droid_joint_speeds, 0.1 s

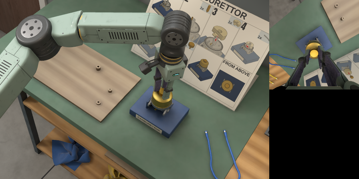R joints 9 106 80 74 77 104 147, 621 -430 130, 0 0 -100, 79 61 0, 24. Torso joints 618. Base. Camera -55 -486 1014, 59 12 -80, 29 -96 6

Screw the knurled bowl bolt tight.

[0.00, 0.00, 0.00, 0.00, 0.00, 0.00, 0.00, 0.86, 0.000, 0.000, 0.000, 0.00]
